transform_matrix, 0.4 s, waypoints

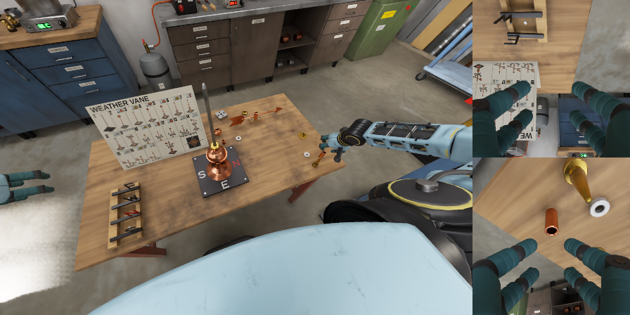R 387 -580 87, 35 -27 -90, 61 80 0, 28, tips 19 -22 131, 19 22 131, -19 22 131, -19 -22 131. L 440 419 295, 50 0 -87, 0 100 0, 43, tips 18 29 131, 19 -30 131, -19 -29 131, -19 29 131. Base. Camera 117 -24 677, 51 -18 -84, -34 -94 0
right matrix: -0.714 0.606 0.351 0.387 0.545 0.796 -0.265 -0.580 -0.440 0.002 -0.898 0.087; gripper: 0.028; thumb: 0.019 -0.022 0.131; index: 0.019 0.022 0.131; middle: -0.019 0.022 0.131; ring: -0.019 -0.022 0.131
left matrix: -0.866 -0.003 0.499 0.440 -0.002 1.000 0.002 0.419 -0.499 0.001 -0.866 0.295; gripper: 0.043; thumb: 0.018 0.029 0.131; index: 0.019 -0.030 0.131; middle: -0.019 -0.029 0.131; ring: -0.019 0.029 0.131
base: 0.000 0.000 0.000

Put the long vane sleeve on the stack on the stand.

right matrix: -0.620 0.608 0.496 0.391 0.469 0.794 -0.387 -0.582 -0.629 -0.007 -0.777 0.064; thumb: 0.019 -0.023 0.132; index: 0.019 0.021 0.131; middle: -0.019 0.022 0.132; ring: -0.019 -0.022 0.132
